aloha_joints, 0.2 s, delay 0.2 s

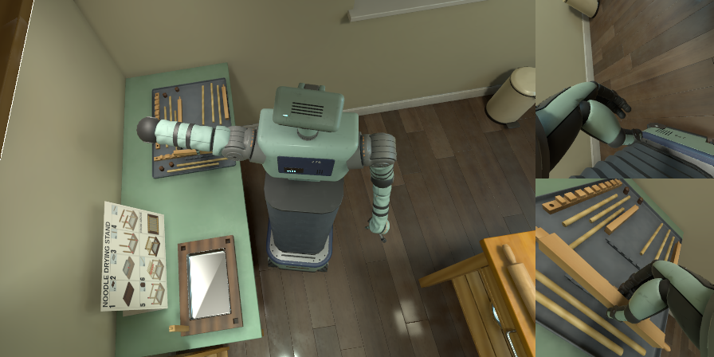R joints 1 102 -118 121 -1 -35 -84, -166 -514 889, 23 -7 -97, -95 -21 -21, 16, tips 13 18 106, 17 46 105, 4 47 103. L joints -12 16 -10 46 38 -68 148, 39 354 555, 5 -40 -92, 79 -55 28, 30, tips 13 -18 104, 17 -61 105, 3 -60 105. Torso joints 370. Base. Camera 590 -9 2300, -40 -10 -91, -10 99 -6
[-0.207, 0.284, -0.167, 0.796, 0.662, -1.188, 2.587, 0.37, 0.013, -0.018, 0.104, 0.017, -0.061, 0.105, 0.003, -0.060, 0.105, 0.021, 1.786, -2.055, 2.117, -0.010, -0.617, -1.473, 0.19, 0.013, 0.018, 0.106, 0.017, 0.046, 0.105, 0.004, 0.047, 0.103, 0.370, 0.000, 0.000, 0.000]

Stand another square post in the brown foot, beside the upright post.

[-0.207, 0.284, -0.167, 0.795, 0.663, -1.188, 2.586, 0.37, 0.013, -0.018, 0.104, 0.017, -0.061, 0.105, 0.003, -0.060, 0.105, 0.061, 1.978, -1.914, 2.261, -0.284, -0.558, -1.135, 0.01, 0.014, 0.028, 0.104, 0.017, 0.038, 0.102, 0.004, 0.045, 0.102, 0.370, 0.000, 0.000, 0.000]
